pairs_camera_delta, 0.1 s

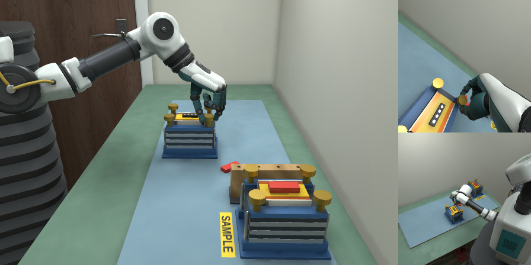R 24 -39 762, 2 91 41, 100 0 -4, 7, tips 8 31 124, 21 63 125, 7 44 69, -10 42 62, -21 41 56. Base. Camera 398, -1 -91 -41

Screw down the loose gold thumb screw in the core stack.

position x=+0 y=+0 z=+0 grip=-6 thumb thumb_x=+11 thumb_y=+16 thumb_z=-5 index index_x=-3 index_y=-14 index_z=-5 middle middle_x=+0 middle_y=+0 middle_z=-1 ring ring_x=+0 ring_y=+0 ring_z=+0 little little_x=+0 little_y=+0 little_z=+0 | base forward=+0 left=+0 turn_left=+0.0
